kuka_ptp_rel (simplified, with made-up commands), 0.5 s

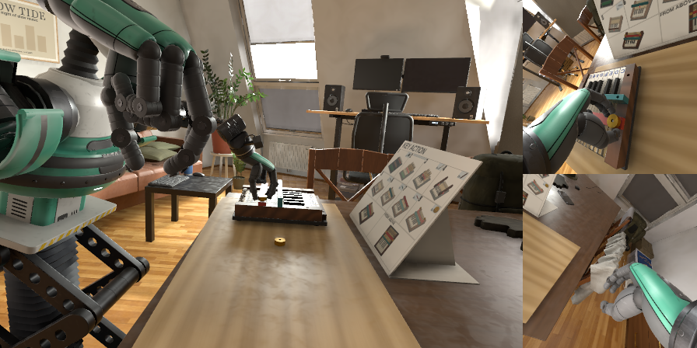R joints 143 97 -92 123 -91 90 -154, 419 -383 304, 1 0 -100, 100 -1 1, 22, tips 15 28 124, 24 65 125, 6 65 125, -10 40 66, -22 39 59. L joints 87 83 -81 140 48 -94 100, 428 314 91, 0 0 -100, -72 -69 0, 30, tips 15 -24 124, 24 -69 125, 7 -70 126, -10 -40 66, -21 -39 59. Torso joints 166. Base. Camera 545 -659 352, -12 97 -20, 99 14 5

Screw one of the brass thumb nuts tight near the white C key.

R: PTP_REL {A1 0.03, A2 0.06, A3 0.03, A4 0.04, A5 0.02, A6 0.03, A7 -0.02}
L: PTP_REL {A1 -1.18, A2 8.08, A3 0.47, A4 1.68, A5 1.14, A6 16.42, A7 -18.10}
L: GRIP(18.5)
L: SET_thumb({thumb_x 0.0, thumb_y -6.7, thumb_z 0.0})
L: SET_index({index_x 0.0, index_y 7.0, index_z 0.1})
L: SET_middle({middle_x 0.0, middle_y 3.8, middle_z -0.3})
